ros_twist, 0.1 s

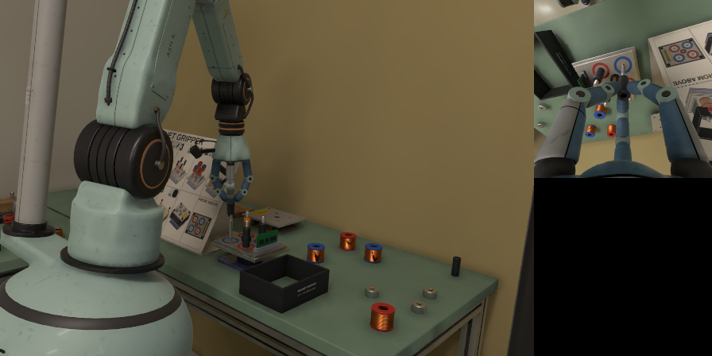R 332 129 164, 3 0 -100, 70 71 3, 12, tips 0 -12 146, 12 8 146, -14 8 147. Base. Camera -478 -728 472, 72 66 -22, 68 -73 5

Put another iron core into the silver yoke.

twist: {linear: {x: 0.002, y: 0.000, z: -0.023}, angular: {x: 0.00, y: 0.00, z: 0.00}}
gripper: {position: 0.001}
thumb: {thumb_x: 0.000, thumb_y: 0.000, thumb_z: 0.000}
index: {index_x: -0.011, index_y: 0.006, index_z: -0.003}
middle: {middle_x: 0.013, middle_y: 0.001, middle_z: -0.015}
cmd_vel: {linear: {x: 0.000, y: 0.000}, angular: {z: 0.00}}
